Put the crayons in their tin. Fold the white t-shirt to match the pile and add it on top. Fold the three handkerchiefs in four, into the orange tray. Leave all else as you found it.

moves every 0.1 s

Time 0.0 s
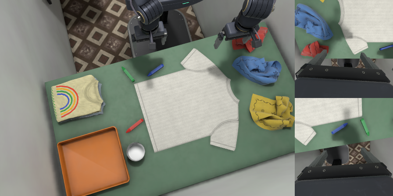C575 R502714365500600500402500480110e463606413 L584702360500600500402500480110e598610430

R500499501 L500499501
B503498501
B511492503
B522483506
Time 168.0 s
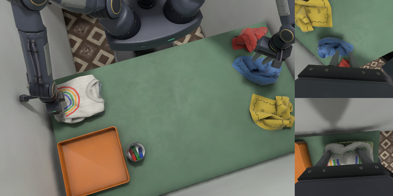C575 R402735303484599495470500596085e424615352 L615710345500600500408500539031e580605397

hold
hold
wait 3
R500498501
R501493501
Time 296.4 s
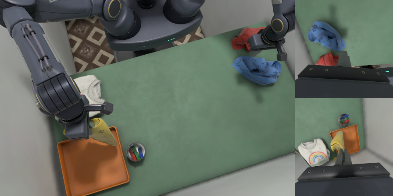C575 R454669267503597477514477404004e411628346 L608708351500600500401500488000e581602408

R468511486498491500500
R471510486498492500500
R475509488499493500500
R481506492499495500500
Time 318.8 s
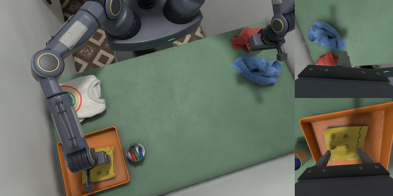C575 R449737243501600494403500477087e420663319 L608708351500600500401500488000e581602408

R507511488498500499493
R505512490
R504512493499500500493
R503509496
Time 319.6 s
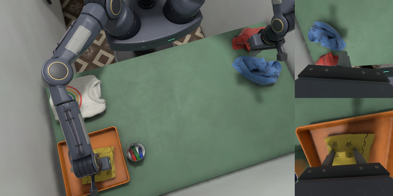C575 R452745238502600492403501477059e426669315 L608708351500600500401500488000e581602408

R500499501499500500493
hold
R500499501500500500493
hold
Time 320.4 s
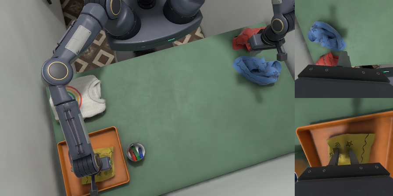C575 R452745238502600492403500477031e425669315 L608708351500600500401500488000e581602408

R500499501500500500493
hold
R499499503500500500493
R499499506
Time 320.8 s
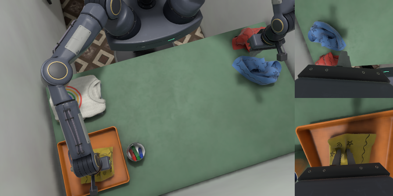C575 R451745238502600492403501477017e425669315 L608708351500600500401500488000e581602408

R498499508501500501500
R497499511
R497499513502500500500
R497499513502500500500
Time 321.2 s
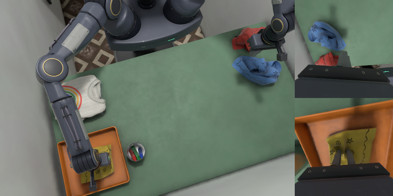C575 R450745243502600494403500477017e422667317 L608708351500600500401500488000e581602408

R497500513502500500500
R496500513
R496499513502500501500
R497499514
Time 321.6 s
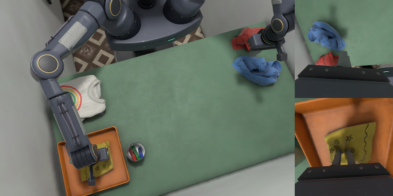C575 R449745248501600497403500477017e419664319 L608708351500600500401500488000e581602408

R497499514502500500500e492498505
R497499513502500500500e492501504
R497500512502500500500
R498499509
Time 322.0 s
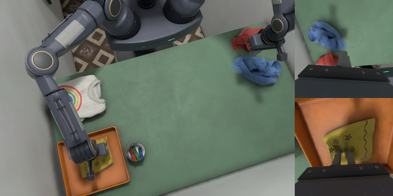C575 R447745253501600499403501477017e415663322 L608708351500600500401500488000e581602408

R499499507501500500500
R499499504
hold
hold
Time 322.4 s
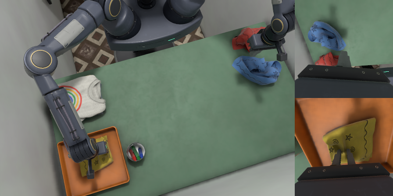C575 R447745255501600500403501477017e414663322 L608708351500600500401500488000e581602408

R500495502
R500491503
R500484504
R501478506
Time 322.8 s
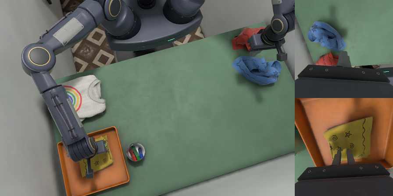C575 R447740256501600500403501477017e414660323 L608708351500600500401500488000e581602408

R502472508500499500500
R503471510500498501500
R504470511500497500500
R505470511500497500500e498486508
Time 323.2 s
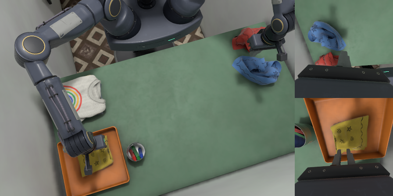C575 R448727260500600500404500474017e413651327 L608708351500600500401500488000e581602408

R505472510500497500500
R504477508
R503483506501498500500
R502489505
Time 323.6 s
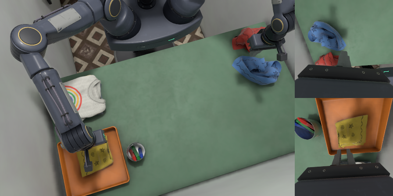C575 R450719262500600500404500471017e413646330 L608708351500600500401500488000e581603408

R501494502
hold
R500499501
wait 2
R501502499499500500500
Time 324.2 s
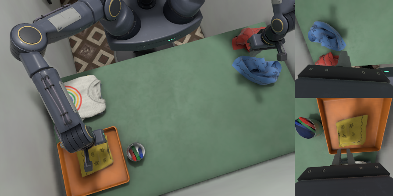C575 R450718263500600501404500471017e413645330 L608708351500600500401500488000e581603408

R501504495
R502508490498500499500
R503512486497500499500
R503515484497500499500
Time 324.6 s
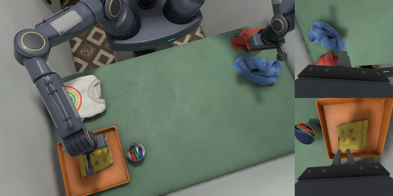C575 R451722257501600498404500471017e414649328 L608708351500600500401500488000e581603408

R503515482496500499500
R504516481496500499500
R504517481496500499500
R503517482e507519489
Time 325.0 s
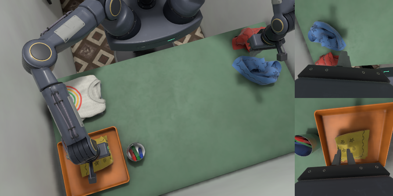C575 R453730249503600493404500470017e417655323 L608708351500600500401500488000e581603408

R503518484497500500500e507519489
R502520487
R501522490
R501520493
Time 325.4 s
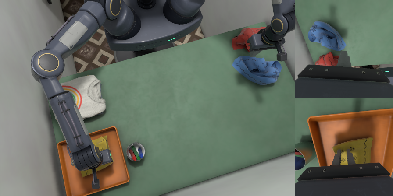C575 R453738243503600491404500471017e420663319 L608708351500600500401500488000e581602408

R501519497
R500514499
R500509501
hold
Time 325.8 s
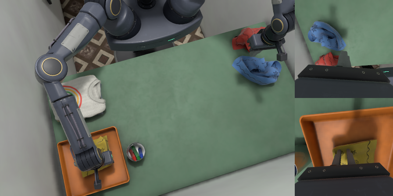C575 R454745242503600490404500471017e422666317 L608708351500600500401500488000e581602408

hold
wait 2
R500496501
R499492502
R497488504
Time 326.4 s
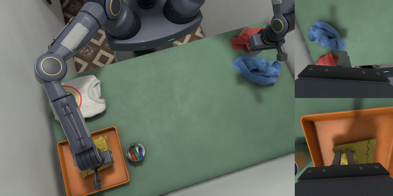C575 R454744242503600490404500471017e421666318 L608708351500600500401500488000e581602408

R494485507501500500500
R492486512502500500500
R489490516503500501500e489495507
R486494519505500501500
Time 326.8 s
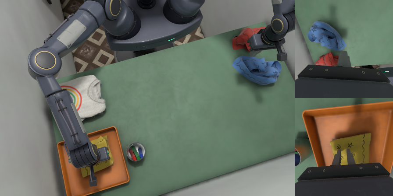C575 R450739247502600493404500471017e417662321 L608708351500600500401500488000e581602408

R485497520505500501500
R486502520504500501500
R489507517503500501500
R492512513
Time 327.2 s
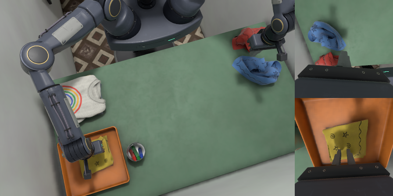C575 R444740255500600499404500471017e413660324 L608708351500600500401500488000e581602408

R496515508
R498512504
R499508502
R500504501
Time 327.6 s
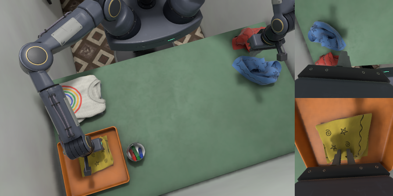C575 R443745257500600500404500471017e411661325 L608708351500600500401500488000e581602408

hold
R500500501
hold
R500499501
R500495501
R500489501
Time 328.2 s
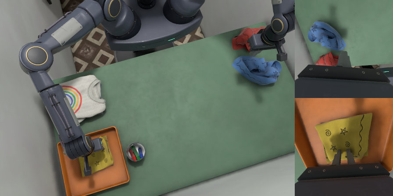C575 R443745257500600500404500471017e411661325 L608708351500600500401500488000e581602408

R502478502
R504470505500499500500e499487505
R507466509500498500500
R510465513500498500500
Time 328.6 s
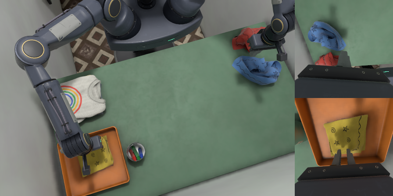C575 R444733259500600500405500469017e411655327 L608708351500600500401500488000e581602408

R514465516500497500500
R515467517501496500500
R515468517501496500500
R513472515500497500500e501485508
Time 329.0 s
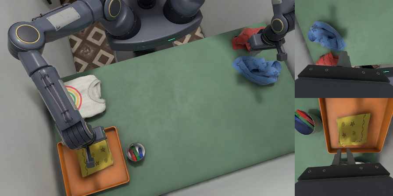C575 R450719266500600500407500464017e411644332 L608708351500600500401500488000e581602408

R510480511500498500500e500491506
R506488508
R503494504
hold
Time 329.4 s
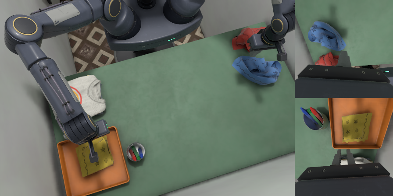C575 R453713269500600500407500463017e411641334 L608708351500600500401500488000e581602408

R500499501
hold
R501499502500500500513 L500500501500500500536
R503497504499499499500 L500502502
R507494507497498499500 L501506502500501500500
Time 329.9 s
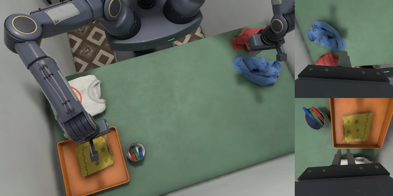C575 R454712270501600499408500462017e411640335 L608709351500600500401500488000e581602408

R512489511495496498500 L501512503500503500500
R518484516494495497500 L501516504500504500500
R522481520492495496500 L501520505500505500500
R524480521491494495500e495483521 L501522505500505500500
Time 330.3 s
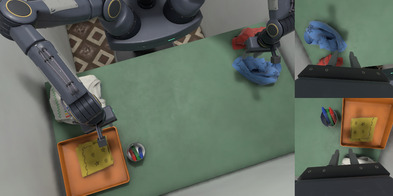C575 R461706276505599490410500456030e410633342 L609715352500600500400500494036e582604404

R525480522491493495500e495485521 L501522505500505500500
R526480522491493495500 L501522504500505500500
R527482522491492494500 L501520504499504500500
R529484521491492493500 L501519504499503500500
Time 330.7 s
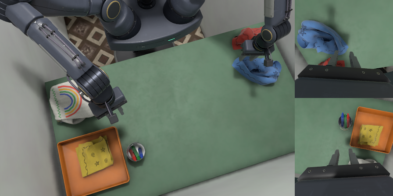C575 R474697286516596476417501445030e408626352 L609726354499600500400499501036e585606397

R530485521491492493500e499490516 L500517503500503500500
R531487519491491493500 L500516502
R531488519491491492500 L501516503500502500500
R531488520491491492500 L501515503
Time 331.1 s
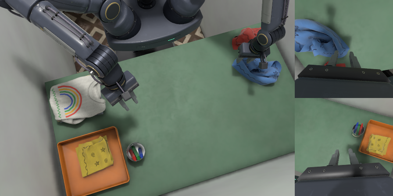C575 R488692295530589466425501434030e408621359 L610734355499600501400499505036e587609392

R529488518492492493500 L500514503499502500500
R525489516493493494500e499498506 L500512502
R518493512495494495500e498501503 L500509502500501500500
R511496508497496496500e499500502 L500505501
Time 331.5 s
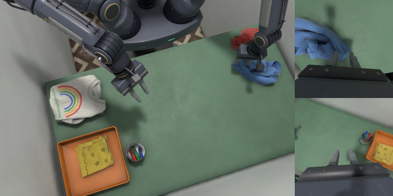C575 R497688301541583462432500427030e409619362 L610739355499600500400499507036e589612389

R505497504
R501498502499500500500 L500500501
hold
hold
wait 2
